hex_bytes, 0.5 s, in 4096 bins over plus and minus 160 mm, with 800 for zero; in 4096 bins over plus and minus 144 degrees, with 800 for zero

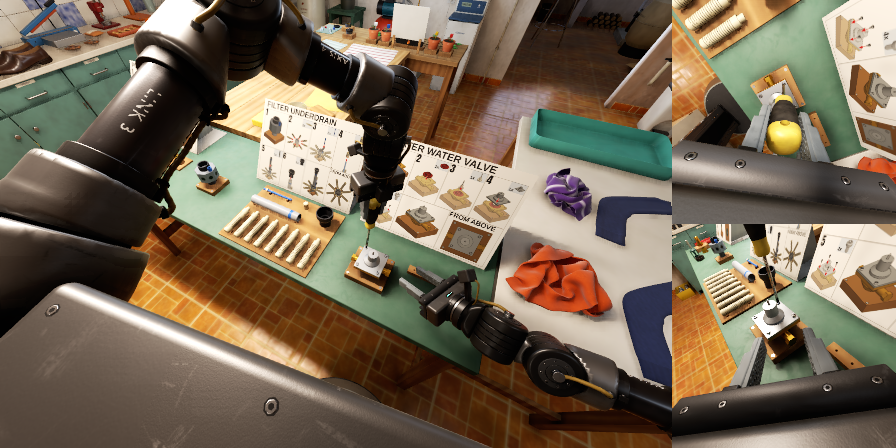R 189 574 282, -50 43 75, 83 0 55, 46. L 90 476 414, 0 100 0, 93 0 37, 33. Base. Camera 706, 0 79 62, 100 0 0

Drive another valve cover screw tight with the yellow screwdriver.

80080080080080080093F7EC8228027FC801B53FF7800800800
